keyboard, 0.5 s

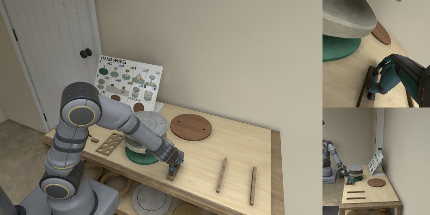R 72 679 580, 0 100 0, 63 1 78, 13, tips 14 21 91, 14 57 91, 5 36 63. Base. Camera 701, 1 55 84, 100 -2 0

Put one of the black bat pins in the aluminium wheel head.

> x7 thumb 1 5 0 index 1 -4 1
